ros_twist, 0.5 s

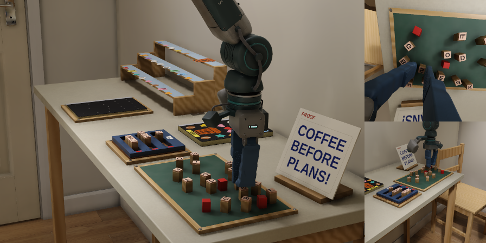R 606 -205 44, 0 1 -100, 54 84 1, 21. Camera -233 -922 502, 66 69 -30, 73 -69 0

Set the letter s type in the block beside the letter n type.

twist: {linear: {x: 0.000, y: 0.005, z: -0.001}, angular: {x: 0.00, y: 0.00, z: 0.00}}
gripper: {position: 0.021}
